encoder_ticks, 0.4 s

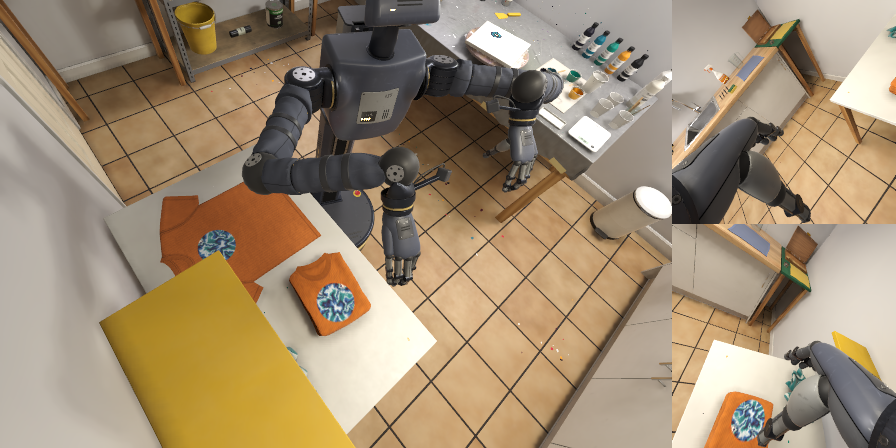R joints 95 34 -63 93 -116 98 -129, 605 -154 414, -1 0 -100, 100 0 -1, 96, tips 15 -12 123, 21 106 124, 4 106 125, -13 107 122, -28 104 102. L joints 105 63 -68 127 83 -97 61, 447 238 406, 0 0 -100, -100 0 0, 96, tips 15 12 123, 21 -106 124, 4 -106 125, -13 -107 122, -28 -104 102. Torso joints 704. Base. Camera 773 -439 1040, -39 25 -89, 30 94 13
3127,2438,1331,3106,730,3164,575,96,15,-12,123,21,106,124,4,106,125,-13,107,122,-28,104,102,3239,2770,1272,3489,2993,943,2742,96,15,12,123,21,-106,124,4,-106,125,-13,-107,122,-28,-104,102,704,0,0,2048

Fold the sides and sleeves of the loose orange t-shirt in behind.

3127,2442,1333,3108,731,3164,574,96,15,-12,123,21,106,124,4,106,125,-13,107,122,-28,104,102,3240,2768,1272,3490,2993,942,2744,96,15,12,123,21,-106,124,4,-106,125,-13,-107,122,-28,-104,102,704,-9,1,1919
